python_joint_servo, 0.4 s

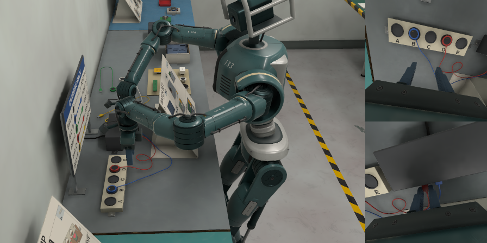R joints 98 12 -124 80 106 -60 61, 498 -56 898, -1 1 -100, -1 -100 -1, 14. L joints 96 44 -104 99 93 -80 51, 477 205 982, 0 0 -100, -4 -100 0, 48. Torso joints 445. Base. Camera 348 1435 1951, -4 -83 -56, -100 4 0
right.servo_j([1.711, 0.211, -2.171, 1.391, 1.850, -1.040, 1.072])
right.gripper.move(0.014)
left.servo_j([1.676, 0.774, -1.810, 1.720, 1.623, -1.391, 0.890])
left.gripper.move(0.048)
torso.move(0.445)
base.move(0.000, 0.000, 0.000)

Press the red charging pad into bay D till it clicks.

right.servo_j([1.701, 0.206, -2.166, 1.368, 1.853, -1.046, 1.055])
right.gripper.move(0.000)
left.servo_j([1.676, 0.773, -1.810, 1.718, 1.623, -1.391, 0.888])
